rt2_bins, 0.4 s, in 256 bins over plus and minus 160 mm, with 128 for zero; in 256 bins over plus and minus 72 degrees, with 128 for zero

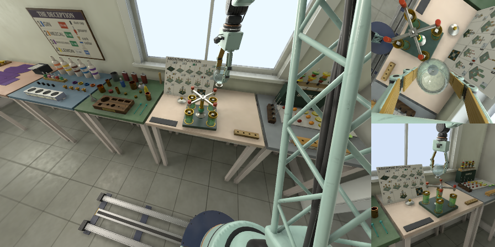R 863 195 265, 1 0 -100, 91 42 1, 107. Base. Camera 56 229 660, 64 16 -75, 25 -97 0

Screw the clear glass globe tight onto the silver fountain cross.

0 84 153 164 128 128 175 109 128 128 128
